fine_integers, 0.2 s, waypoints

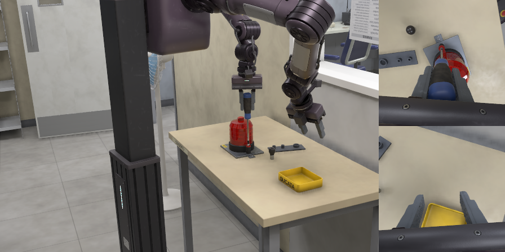R 426 -249 945, 49 13 -86, 25 -97 0, 55. L 380 52 975, 0 0 -100, -80 59 0, 29. Base. Camera -651 -1378 1476, 45 84 -31, 87 -49 -5
42639,-24896,94454,-29451,-3778,-7972,5547,37963,5171,97466,14130,-28024,16,2894,0,0,0

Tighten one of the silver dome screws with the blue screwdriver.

42673,-24927,94431,-29452,-3775,-7966,5547,38024,5092,98018,15807,-27106,5,0,-1,-2,-1
